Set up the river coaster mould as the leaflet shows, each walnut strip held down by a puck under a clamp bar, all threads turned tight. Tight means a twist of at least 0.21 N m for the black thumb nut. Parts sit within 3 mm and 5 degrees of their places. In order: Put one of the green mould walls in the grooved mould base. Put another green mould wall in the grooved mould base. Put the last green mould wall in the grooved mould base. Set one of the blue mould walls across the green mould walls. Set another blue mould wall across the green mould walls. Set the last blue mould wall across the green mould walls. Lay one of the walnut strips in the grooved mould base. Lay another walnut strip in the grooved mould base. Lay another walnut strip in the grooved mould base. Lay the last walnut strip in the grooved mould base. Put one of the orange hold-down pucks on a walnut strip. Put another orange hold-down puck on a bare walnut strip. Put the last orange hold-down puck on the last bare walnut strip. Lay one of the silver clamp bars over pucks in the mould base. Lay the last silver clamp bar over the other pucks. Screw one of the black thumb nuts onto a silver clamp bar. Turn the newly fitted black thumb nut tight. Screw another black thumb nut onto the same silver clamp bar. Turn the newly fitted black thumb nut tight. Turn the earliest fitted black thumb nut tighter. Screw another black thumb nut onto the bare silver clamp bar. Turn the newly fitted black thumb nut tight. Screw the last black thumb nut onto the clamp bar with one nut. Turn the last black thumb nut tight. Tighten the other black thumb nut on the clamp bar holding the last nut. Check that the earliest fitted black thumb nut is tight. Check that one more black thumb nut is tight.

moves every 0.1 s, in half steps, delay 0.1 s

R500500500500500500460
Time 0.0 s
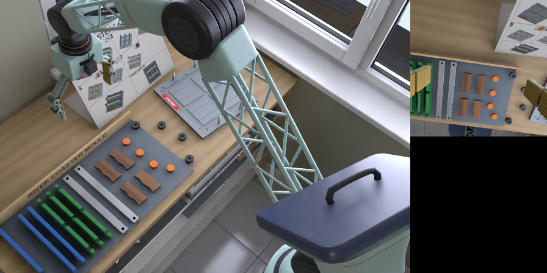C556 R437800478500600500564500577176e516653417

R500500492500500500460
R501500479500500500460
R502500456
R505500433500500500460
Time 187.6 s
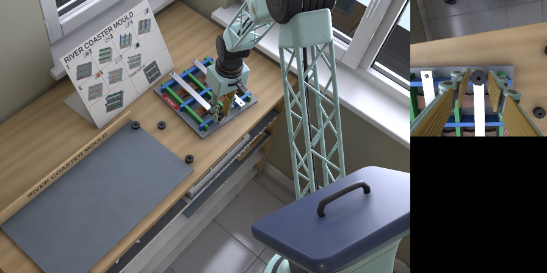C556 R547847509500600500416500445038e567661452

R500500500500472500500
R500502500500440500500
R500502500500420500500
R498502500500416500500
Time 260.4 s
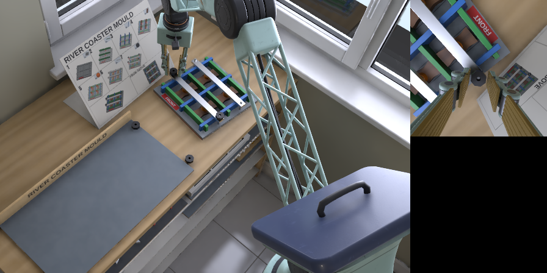C556 R502848558500600500400500510029e543694472

hold
R500498500500524500500
R500498500500558500492
R500498500500578500500
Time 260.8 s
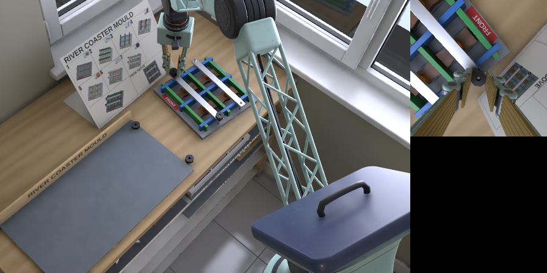C556 R502848558500600500401500516029e543694472

R500498500500582500500
R500498500500582500500
R500498500500584500500
R500498500500584500500
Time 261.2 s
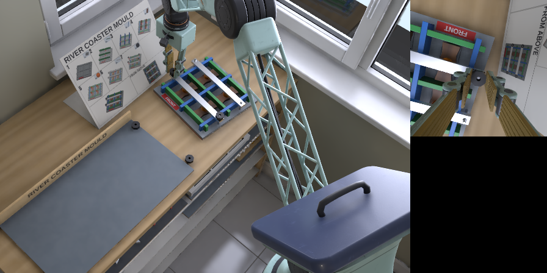C556 R502848558500600500433500574028e544694473

R500498500500582500500
R500498500500582500500
R500498500500582500500
R500498500500584500500
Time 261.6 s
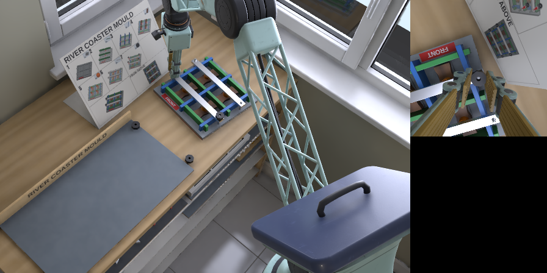C556 R502848558500600500488500599028e544694472

R500498500500584500500
R500498500500582500500
R500498500500582500500
R500498500500582500500
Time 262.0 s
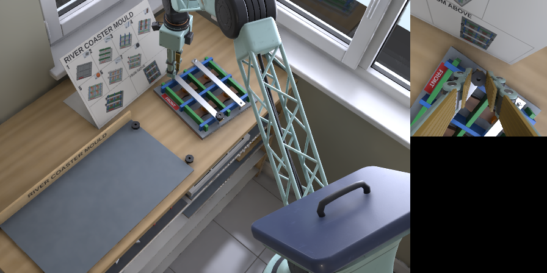C556 R502848558500600500548500588028e544694472

R500498500500582500500
R500498500500584500500
R500498500500584500500
R500498500500582500500
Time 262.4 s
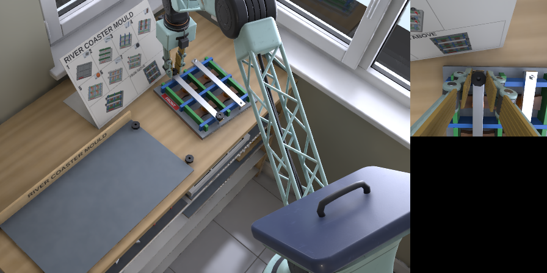C556 R502848558500600500586500551028e544694472

R500498500500582500500
R500498500500582500500
R500498500500584500500
R500498500500584500500
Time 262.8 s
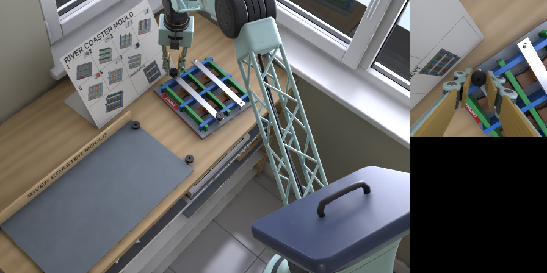C556 R502849558500600500600500492028e544694472

R500498500500582500500
R500498500500582500500
R500498500500582500500
R500498500500582500500
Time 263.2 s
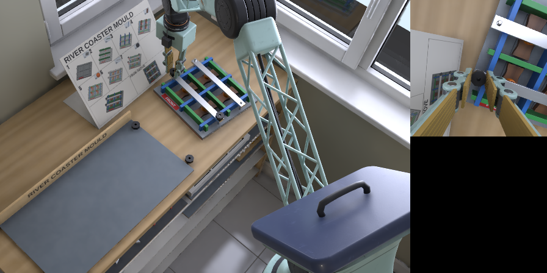C556 R502849558500600500572500430028e544694472

R500498500500584500500
R500498500500584500500
R500498500500582500500
R500498500500582500500
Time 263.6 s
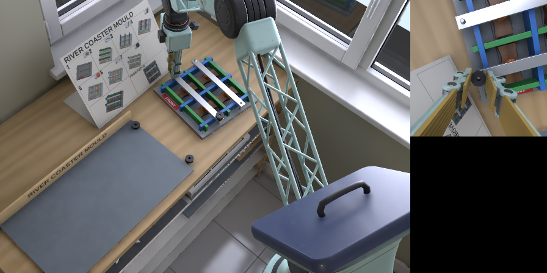C556 R502849558500600500518500402028e544694472

R500498500500582500500
R500498500500582500500
R500498500500584500500
R500498500500584500500
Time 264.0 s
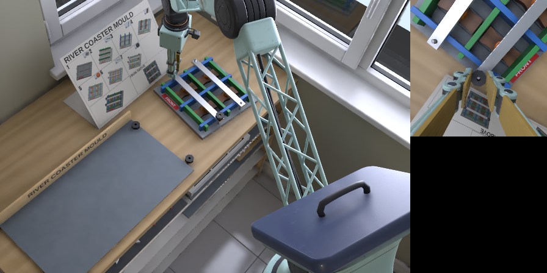C556 R502849558500600500458500409028e543694472

R500498500500578500500
R500498500500548500500
hold
R500498500500502500500
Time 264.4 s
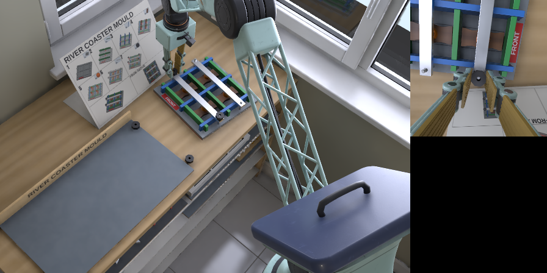C556 R502849558500600500423500436028e543694472

hold
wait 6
R500496500500500500510
R500496500500500500509
hold
